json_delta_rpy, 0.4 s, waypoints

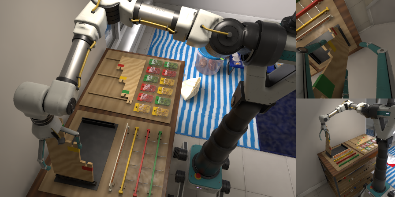R 364 -709 298, 10 -7 -99, 50 -86 10, 133, tips 0 -79 199, 52 30 202, -68 41 199. Base. Camera 604 -345 1020, -61 -10 -79, -21 98 4

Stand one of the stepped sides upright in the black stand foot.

{"arm": {"position": {"x": 11.4, "y": 2.2, "z": -12.2}, "rotation": {"roll": -0.2, "pitch": 3.2, "yaw": -0.6}, "grip": 0.67, "thumb": {"thumb_x": 0.0, "thumb_y": 11.6, "thumb_z": 1.5}, "index": {"index_x": 0.1, "index_y": 0.2, "index_z": -0.1}, "middle": {"middle_x": 13.8, "middle_y": -15.5, "middle_z": 2.1}}, "base": {"forward": 0.1, "left": 0.5, "turn_left": 0.0}}
